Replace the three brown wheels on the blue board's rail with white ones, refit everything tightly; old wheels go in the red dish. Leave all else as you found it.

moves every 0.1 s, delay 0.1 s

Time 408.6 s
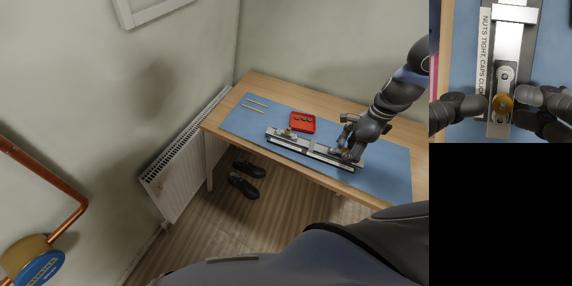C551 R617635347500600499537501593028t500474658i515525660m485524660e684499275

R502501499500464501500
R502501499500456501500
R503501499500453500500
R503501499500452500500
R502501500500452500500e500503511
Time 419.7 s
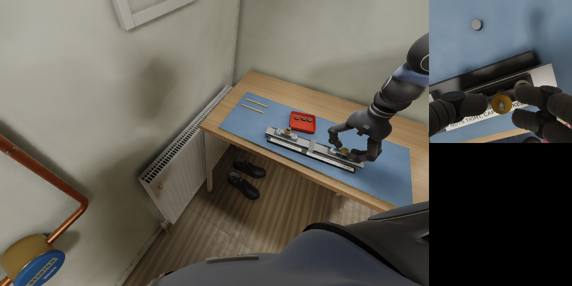C551 R617635348500600499577499437028t500474659i515524660m485524660e679488278

R501501498500452501500
R502501498500452501500
R502501498500452500500
R501501499500452500500
R501501499500453500500t500506500i500495500m500495500
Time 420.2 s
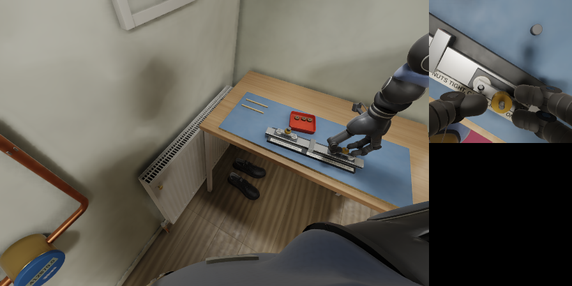C551 R616635347500600499598500520028t500474659i515524660m485524660e678487279

R502501499500460501500e497500511
R502501498500470501500i500495500m500495500
R502501498500484500500t500503500i500495500m500495500
R502501499t500498500i500495500m500495500
Ri500495500m500495500
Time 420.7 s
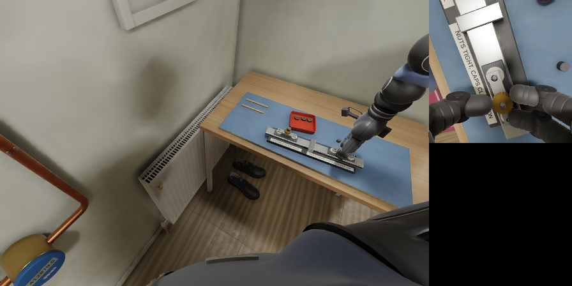C551 R617634347500600499574500567015t500480659i515517660m485517660e677485279

Rt500500499i500500499m500500499
R501501499500502500500t500503499i500499499m500499499
R501501499500513500500t500505498i500498498m500498498
R501501499500525500500
R501501499500537500500t500505498i500496499m500495498
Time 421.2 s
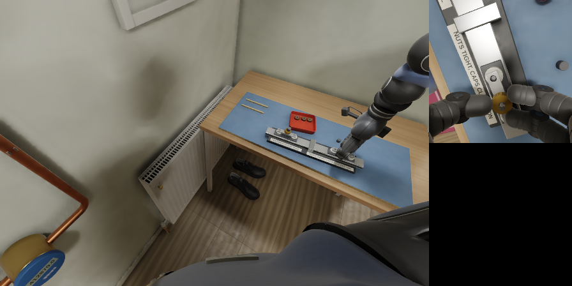C551 R616635347500600499582500557014t500480658i515516660m485517660e677486279

R501501499501545500500
R502501499501547500500
R502501499500548500500e502509511
R501501500500548500500
R501501500500548500500i500496498
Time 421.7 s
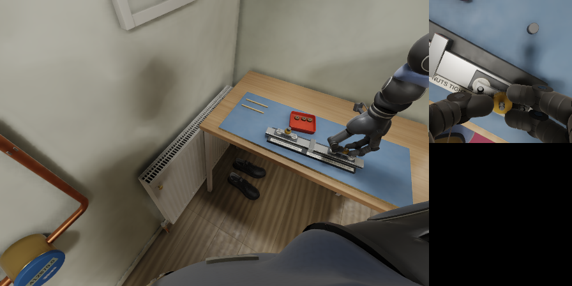C551 R617634348500600499595499470013t500481658i515516660m485516660e678488278

R502501499500548500500
R502501499500548500500
R502501499501548500500
R502501499501548500500e502509510
R502501499500549500500
